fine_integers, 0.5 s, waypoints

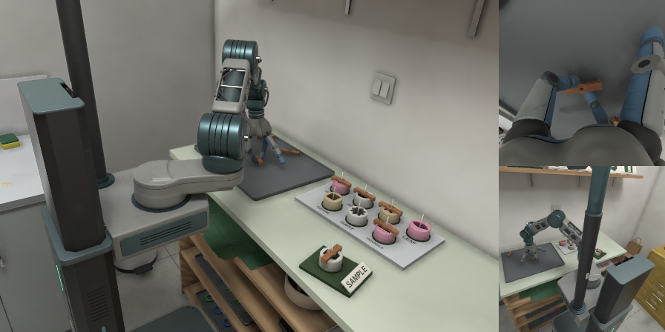R 547 229 32, 3 -10 -99, 97 26 0, 19, tips 0 -19 158, 117 0 144, 0 19 158, -117 0 144. Base. Camera -273 -868 713, 51 72 -47, 82 -57 3
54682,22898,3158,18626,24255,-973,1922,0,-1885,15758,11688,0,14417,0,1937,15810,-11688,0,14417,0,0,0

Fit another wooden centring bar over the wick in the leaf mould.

54979,21289,12631,18395,24426,-906,474,0,-1474,15598,11485,0,14647,0,1243,15533,-11484,0,14647,20,1,1
